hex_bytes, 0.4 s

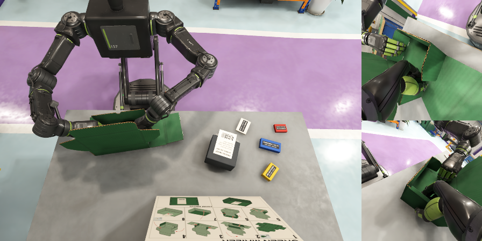R -368 826 367, 1 100 8, 96 -3 29, 23, tips 16 27 124, 20 66 126, 4 64 124, -12 62 121, -28 63 110. L -146 837 358, 9 94 -33, 99 -14 -11, 0, tips 16 -42 124, 19 -56 125, 4 -50 125, -12 -50 122, -27 -52 109. Base. Camera 1657, 1 89 46, 100 -2 0

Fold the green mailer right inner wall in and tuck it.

7BB7EC8937CD96E7CFE718138A17E180178A7E87FF7E98048007E080D8017EE8007FE803805800800800FF3800800800800800800800800800800800800800800800800800800
